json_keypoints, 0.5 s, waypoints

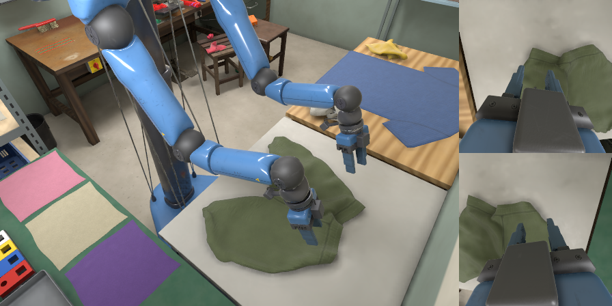R 690 -183 328, 41 11 -91, 25 -97 0, 46. L 693 109 328, 41 -11 -91, -27 -96 0, 46. Base. Camera 769 -619 1047, -44 54 -72, 80 60 -3
{"right": {"points": [641.3, -195.3, 436.7, 681.9, -150.6, 327.9, 698.5, -214.9, 327.9]}, "left": {"points": [644.3, 122.2, 437.0, 684.1, 77.3, 328.0, 702.0, 140.5, 328.3]}, "base": [0.0, 0.0, 0.000]}

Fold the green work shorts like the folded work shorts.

{"right": {"points": [645.7, -193.1, 365.0, 684.8, -147.2, 256.0, 703.0, -211.7, 256.0]}, "left": {"points": [648.1, 121.4, 365.4, 687.6, 76.6, 256.3, 705.2, 139.9, 256.5]}, "base": [0.1, -0.1, 0.000]}
